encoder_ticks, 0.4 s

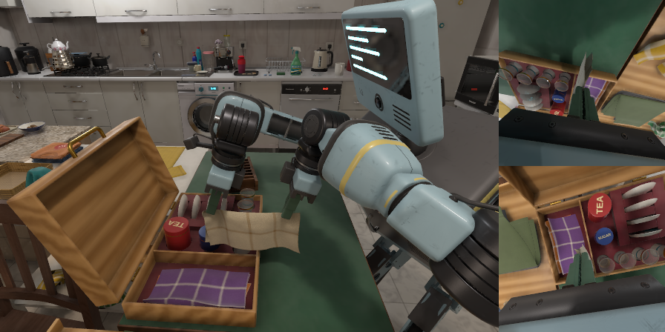R joints 147 29 -89 92 92 -103 -85, 572 -158 1009, 26 -17 -95, -54 -84 0, 2. L joints 145 9 -78 103 -83 92 -116, 430 -64 1007, 25 -17 -95, 55 84 -1, 2. Torso joints 288. Base. Camera 736 342 1386, -41 -79 -46, -88 47 -1
3715,2373,1041,3094,3090,878,1076,2,3692,2146,1162,3219,1107,3090,726,2,288,0,0,2048

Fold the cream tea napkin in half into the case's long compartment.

3696,2356,1034,2979,3050,895,974,0,3677,2104,1145,3096,1078,3082,641,0,288,0,0,2048
